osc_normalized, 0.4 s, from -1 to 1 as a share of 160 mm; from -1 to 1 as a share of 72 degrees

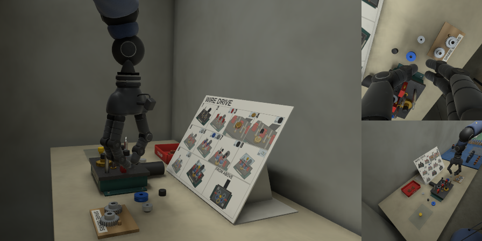R 549 -319 122, 1 1 -100, -93 -37 -1, 16, tips 0 -20 177, 15 18 178, -15 18 178. Camera 341 -1029 323, 44 89 -14, 90 -44 3

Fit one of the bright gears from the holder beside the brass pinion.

[-0.331, -0.418, -0.129, -0.002, -0.003, 0.042, 0.79, 0.000, 0.000, 0.000, 0.000, 0.000, 0.000, 0.000, 0.000, 0.000]
